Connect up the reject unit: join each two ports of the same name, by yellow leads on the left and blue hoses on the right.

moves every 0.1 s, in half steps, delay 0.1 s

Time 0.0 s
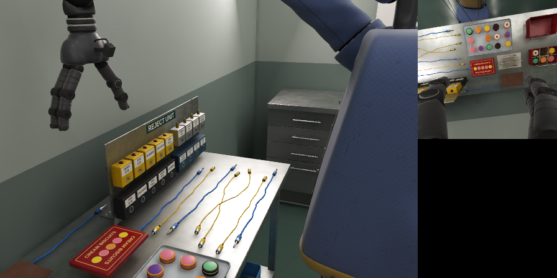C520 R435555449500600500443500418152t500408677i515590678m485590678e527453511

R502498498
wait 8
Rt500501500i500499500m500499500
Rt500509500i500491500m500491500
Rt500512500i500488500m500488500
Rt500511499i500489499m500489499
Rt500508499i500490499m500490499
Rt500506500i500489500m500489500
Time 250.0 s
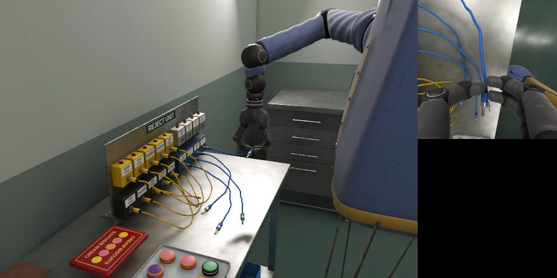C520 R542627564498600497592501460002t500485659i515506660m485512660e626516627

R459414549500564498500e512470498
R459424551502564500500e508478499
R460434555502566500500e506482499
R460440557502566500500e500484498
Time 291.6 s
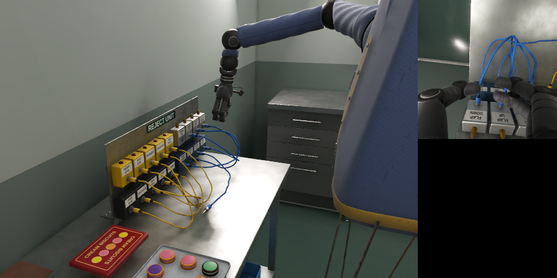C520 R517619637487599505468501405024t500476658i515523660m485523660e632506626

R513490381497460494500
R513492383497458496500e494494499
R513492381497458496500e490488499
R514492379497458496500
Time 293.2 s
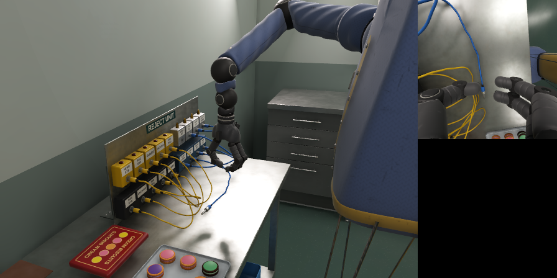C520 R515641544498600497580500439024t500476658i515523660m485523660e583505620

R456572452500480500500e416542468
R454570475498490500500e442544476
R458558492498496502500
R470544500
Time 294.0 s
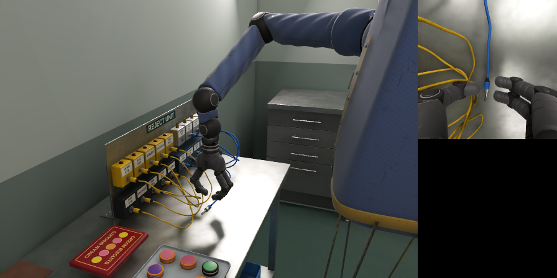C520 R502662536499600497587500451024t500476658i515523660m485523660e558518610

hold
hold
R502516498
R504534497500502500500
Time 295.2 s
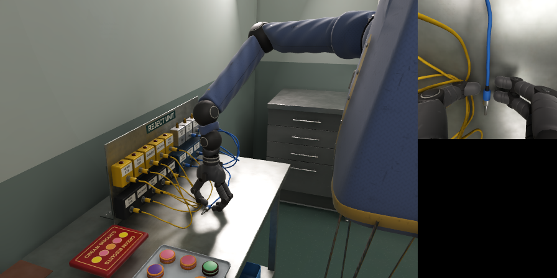C520 R502673536498600498586501449024t500476658i515523660m485523660e558527610

R502504498500500498500t500504500i500496500m500496500
Rt500505500i500495500m500495500
R504502497t500505500i500495500m500495500
Rt500499500i500495500m500495500
R506504497i500495500m500495500
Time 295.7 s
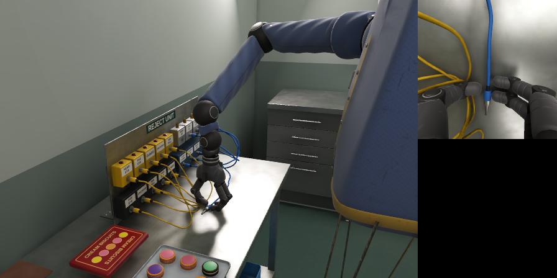C520 R501673536497600498586501449017t500478659i515518660m485518660e557527609

Ri500495500m500495500
Ri500495501m500495500
Ri500495501m500495500
Ri500495501m500495500
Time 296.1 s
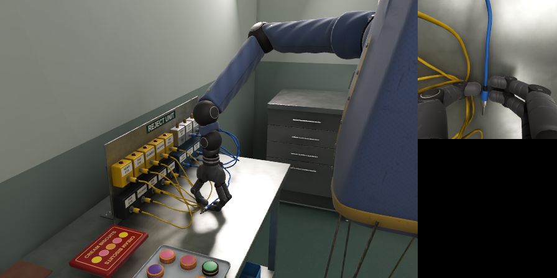C520 R502673536498600498586501449013t500477658i515512660m485513660e557528609

Ri500495500m500495500
Ri500495500m500495500
Ri500495501m500500499
Rt500504500i500499500m500499499
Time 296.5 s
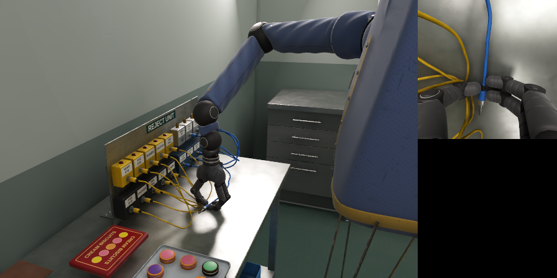C520 R502673536498600498586501449008t500476658i515506660m485508661e557528609

Rt500507499i500499499m500497498
Rt500508498i500498498m500495498
Rt500508498m500494498
R506500497
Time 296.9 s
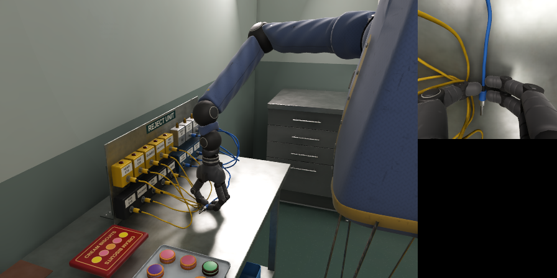C520 R501673536498600498586501449005t500478658i515505659m485508660e557528609

R506490497
R504478497t500507498i500497499
R502456498m500493497
R502438498t500505498m500494497
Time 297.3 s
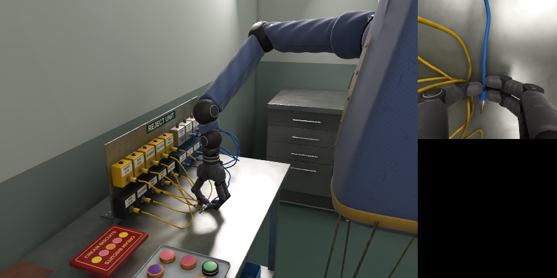C520 R502671536498600498586500449004t500480659i515505660m485508661e558526610

R501438496t500505498m500494497e509462507
R502452498i500497499
R500472498t500504499i500498499
R500488498
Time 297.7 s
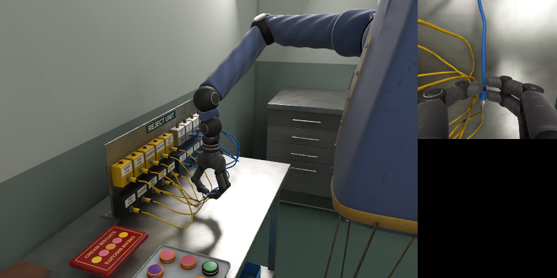C520 R502660536498600497586500449004t500480659i515505660m485508662e560519611

hold
hold
hold
R509482503500514500500t500505497i500497498
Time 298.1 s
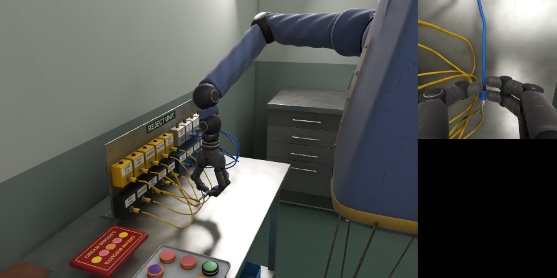C520 R502659536498600497586500449004t500480659i515505661m485508662e560518611

R517464508500530500500t500506497
R529446516500548500500
R535434521500560500500i500496498m500493497e560472525
R536428525500564500500t500507497i500495497m500492496e564464525
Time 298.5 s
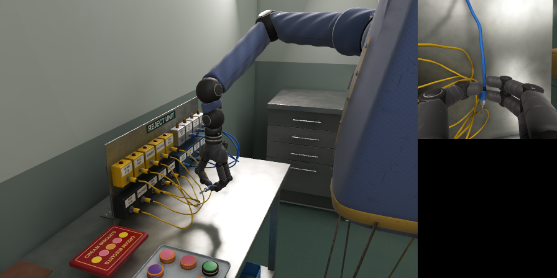C520 R505652538498600497574500433004t500480659i515505660m485508662e567516614

R537426529500566500500t500508497
R536424541502568500500t500509496i500495497m500491495
R534424554502564498500i500494497m500490495
R529424575500560498500t500509496e601470523
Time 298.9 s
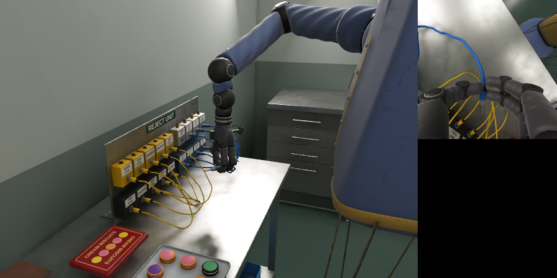C520 R513637546496600499533500406003t500481659i515504660m485508662e582508620

R524428593500554500500t500509495i500494496e615474523
R512442607502544500500t500510495i500494496e604486519
R498458611502538500500e578496511
R471482605502534500500e537504505
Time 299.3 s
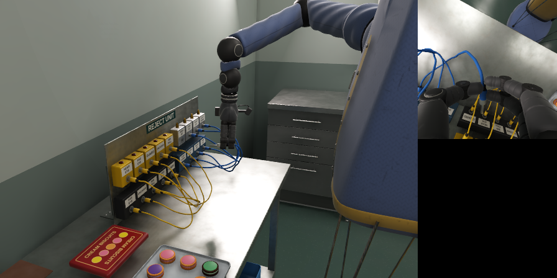C520 R518622565495600500494500400002t500481659i515504660m485508662e605503624

R445506593502532500500e496508501
R427526569502526500500e457510494
R419536551502520500500e440508493
R423538538502514502500
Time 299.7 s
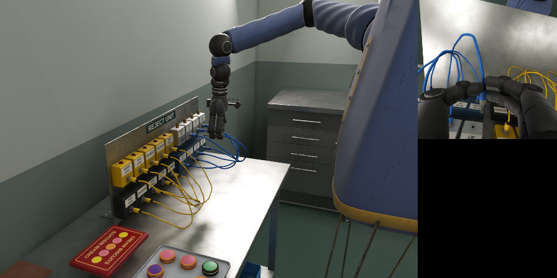C520 R508623585495600500470499405002t500481659i515504660m485508662e606504625

R430536533502508502500
R447528522
R462518514502500502500
R475510508
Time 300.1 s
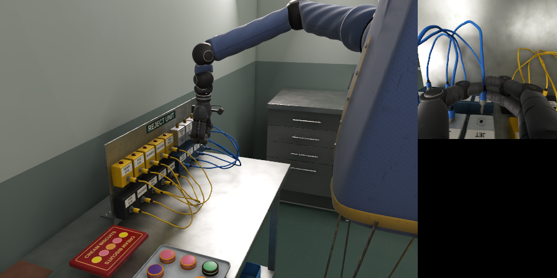C520 R494630593496600501463499407002t500481659i515504660m485508662e594506623

R484504502502500502500t500508496i500495497
R492500499t500506497i500496498m500492496
R496498499i500497498
hold
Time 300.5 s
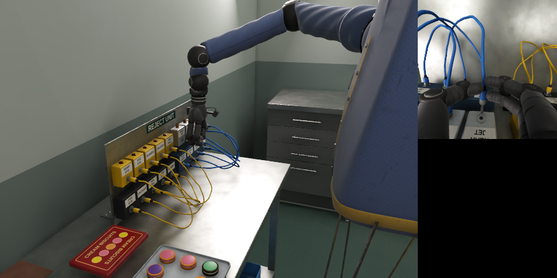C520 R489632595495600502463500407003t500481659i515504660m485508662e590507622

Rt500506497
hold
hold
R496496499503500504500
R488496502503498506500
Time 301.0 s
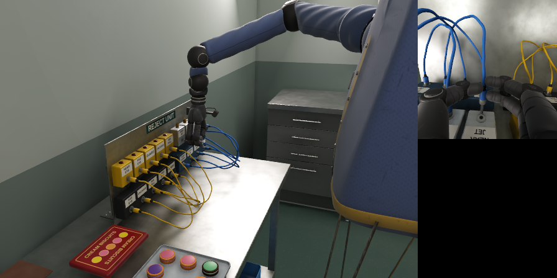C520 R489632595495600502463500407003t500481660i515504661m485508662e590507622

R486496502
R484496504e485500496
R486496504e485498496
R490496501e490502498
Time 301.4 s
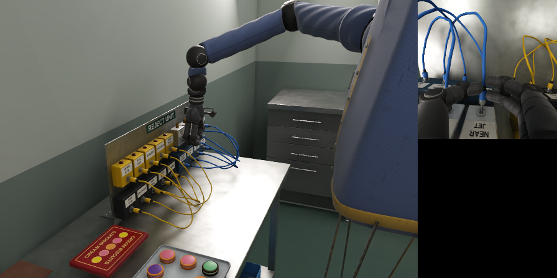C520 R486632597493600503464500407003t500481660i515505661m485508662e589507621

Re496502499
R500496498
Rm500493497
hold
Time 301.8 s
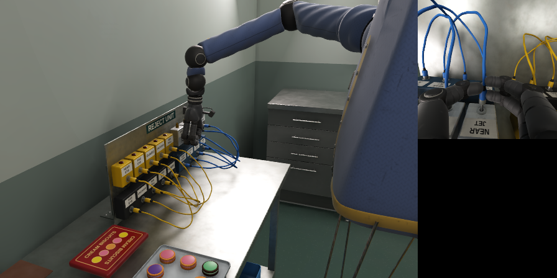C520 R485632597493600503464500407003t500480660i515505661m485508662e588507621

hold
R492498501
R484498504
R481496505t500507497i500496498m500492496
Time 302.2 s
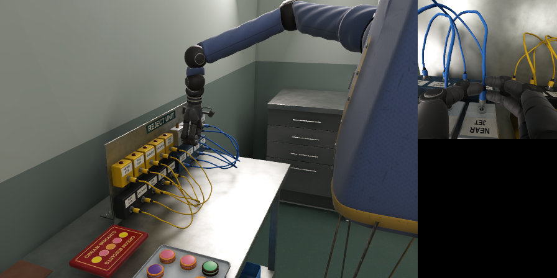C520 R484632597493600503464500407003t500481660i515505661m485508662e587507621

R481496505i500495497
R484496502t500508496m500491495
Rt500509496i500494497m500490495
R488496502500500500500t500510495i500493496m500490494
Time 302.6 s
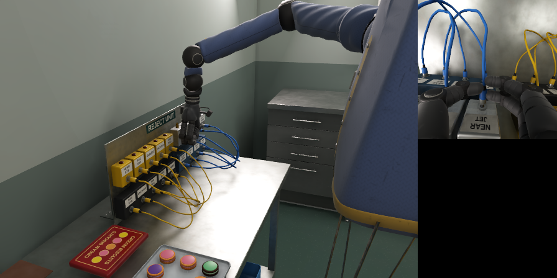C520 R482632598493600503463500407003t500481659i515504661m485508662e585507620

hold
R490496501m500489494
hold
hold
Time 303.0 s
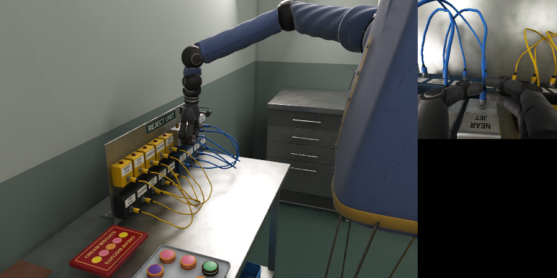C520 R481632598493600503463500407002t500481659i515504661m485508662e584507620

R488496502
R482496505
R479494505
R481496505
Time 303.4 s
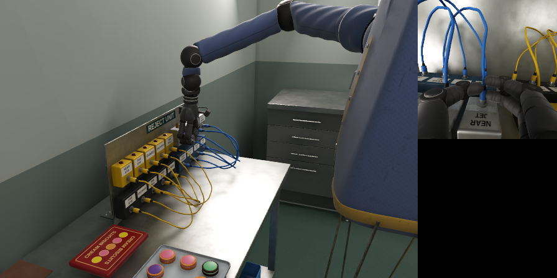C520 R480632599493600503463500407002t500481659i515504661m485508662e584507620

R482496503
R484496502
R494496499
R503496495
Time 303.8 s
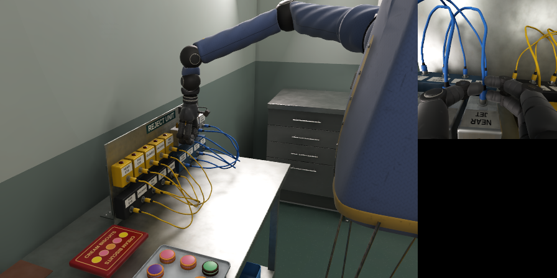C520 R480632599493600503463500407002t500481659i515504660m485508662e583507620

R503496495
hold
hold
Rt500509496i500496497m500492496
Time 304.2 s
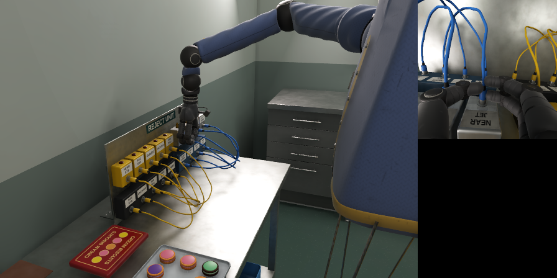C520 R480632599493600503463500407002t500481659i515504660m485508662e584507620

Rt500503497i500505498m500501497
Rt500497499i500515499m500511498
R501492496t500495500i500517500m500514498
R507474493i500514501m500513500
R519456489t500497500m500507500e519480503
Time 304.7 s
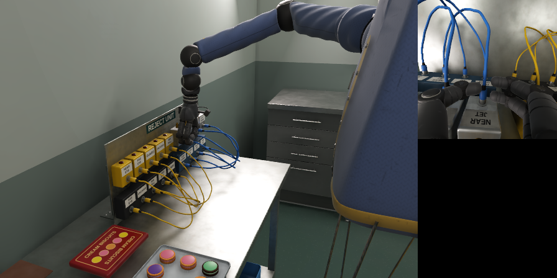C520 R480631599493600503463500407018t500477659i515518660m485518660e584507620

R541448480i500503500
R562448471t500500499
R568456470
R559466473
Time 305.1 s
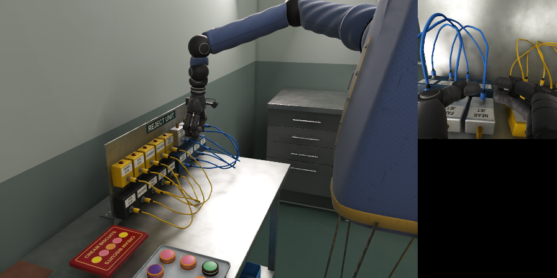C520 R490621595492600503464500407025t500476658i515523660m485523660e593503622

R534482483
hold
hold
hold
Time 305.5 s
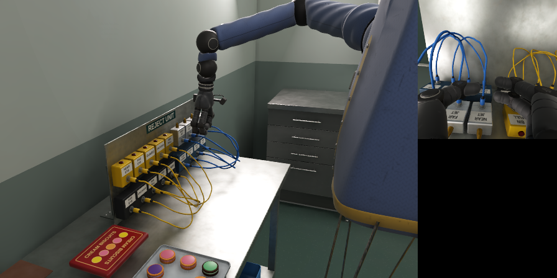C520 R496618592493600503464500407024t500476658i515523660m485523660e599502623

R513480494t500496500i500504500m500504500e510492501
R525462488500500498500t500488501i500513501m500513501e518482501
R530450485t500486508i500520514m500520514
R530448483497500496500t500478518i500525518m500525518
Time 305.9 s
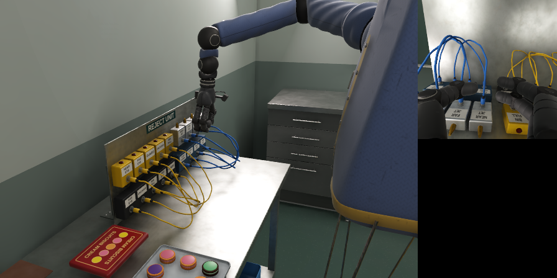C520 R499614591493600503464500407039t500468659i515531661m485531661e601500623

R530446485t500474516i500521512m500521512e522466497
R530446485499500496500t500472509i500523505m500523505e521454495
R530444483499500496500t500473502i500526501m500527501
R530446483499500496500t500472499i500529500m500524501e524468496
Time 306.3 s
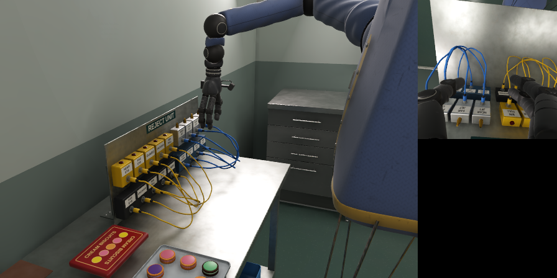C520 R505603588495600502464500407102t500436678i515561678m485561678e607493623

R532446485499500494500t500480500i500521501m500525500e521462495
R532446483i500515500m500515500e521466495
R530446483499500496500t500493500m500508500e524478496
R530446483499500496500e523472494
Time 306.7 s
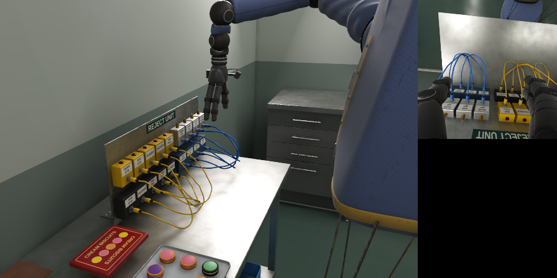C520 R512592585497600501464500407152t500412677i515589678m485590678e612485622

R528450486497500496500t500497499e521464491
R525458488497500496500e517470491
R515474492
R505490495
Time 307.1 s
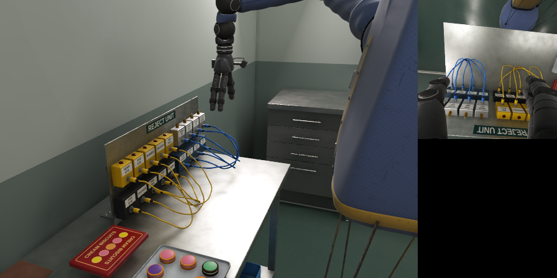C520 R517583583499600500464500407152t500408677i515591678m485591678e617478620

hold
hold
hold
hold
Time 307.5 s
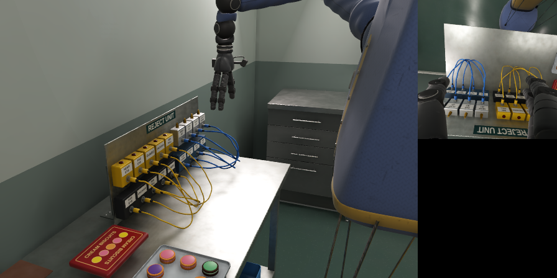C520 R518582583499600500464499407152t500408677i515591678m485591678e617478620

hold
hold
hold
hold
